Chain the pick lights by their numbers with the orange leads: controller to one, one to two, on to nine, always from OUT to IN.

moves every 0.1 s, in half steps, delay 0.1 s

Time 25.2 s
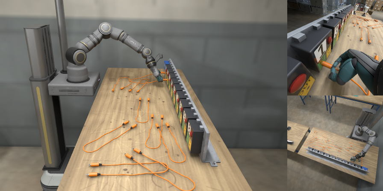C523 R534632620555582519498524403000t514528591i516543592m506537557e437555647

R496494498t500495502i499509501m500500502
R484482498t499488501i498520500m499501503
R468468496500504500500t498485500i497522500m499501503
R440454493498518502500t499489499m500499504
R418450485494538504500t500494499i499507499m500499503e442468523
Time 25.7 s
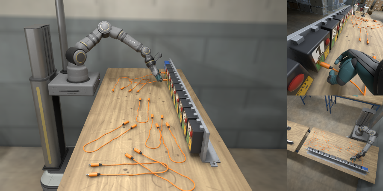C523 R531628620555582518496524403021t513516592i514563592m505538560e432550648

R412464475490564506500t500497499
R420482467486582506500
R434498461484594508500
R442504461484598508500
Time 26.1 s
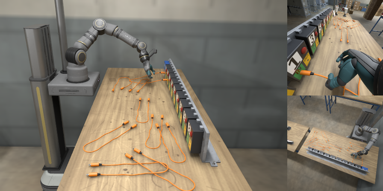C523 R516622615554583492459518411027t513512591i513567591m505537562e428552654

R443510457486600508500
R441514455486598508500
R439524451486590510500
R437534449488580510500
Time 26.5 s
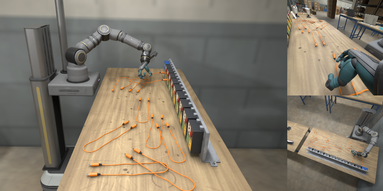C523 R505624606535583457415509448027t513512590i513567591m505537562e437563654

R443540455492556508500e534548492
R456536463496534504500e516542506
R474524478
R488510490500506500500
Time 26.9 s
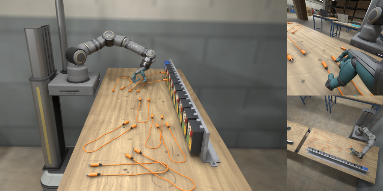C523 R495630598515582445402504478027t513512590i513567591m505537562e441570653

hold
R500500498
hold
hold
R502504494504504500500t501504500i501495500
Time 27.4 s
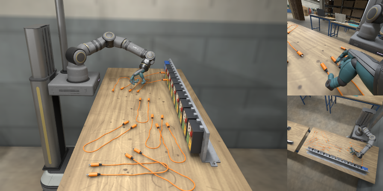C523 R494631598515582445402504480027t513512590i513567591m505537562e442571653

R504510490508510502500
R506518486512518502500t501504500i501495500
R506522484516522502500t500503500i500495500
R506524482518522500500i500495500
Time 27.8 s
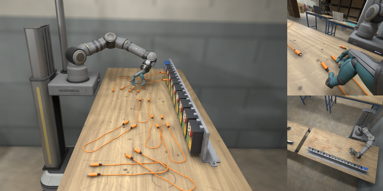C523 R495634596509585449401504489020t514516590i514561591m505537562e446572649

R506526482518522502500i500495500
R506528482516520502500t500502500i500495500
R506526484512518502500t501504500i501495500
R504522490t501504500i501495500
